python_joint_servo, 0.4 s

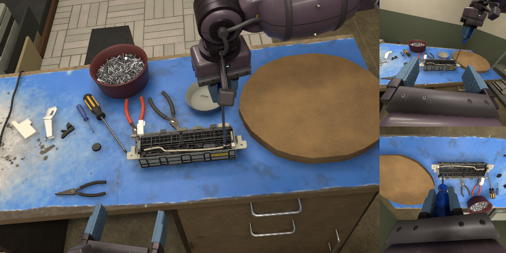R joints 83 65 -69 96 -90 86 -97, 653 -249 259, 1 1 -100, 56 83 1, 24. L joints 36 39 -36 112 -119 14 -13, 609 38 235, 55 -84 -1, -84 -55 0, 94. Torso joints 215. Camera 329 103 801, 47 -37 -80, -73 -67 -11
right.servo_j([1.449, 1.132, -1.203, 1.679, -1.571, 1.495, -1.687])
right.gripper.move(0.024)
left.servo_j([0.625, 0.689, -0.632, 1.958, -2.085, 0.245, -0.224])
left.gripper.move(0.094)
torso.move(0.215)

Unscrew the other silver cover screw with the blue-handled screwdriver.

right.servo_j([1.448, 1.136, -1.217, 1.687, -1.577, 1.481, -2.578])
right.gripper.move(0.000)
left.servo_j([0.627, 0.689, -0.632, 1.957, -2.084, 0.246, -0.224])
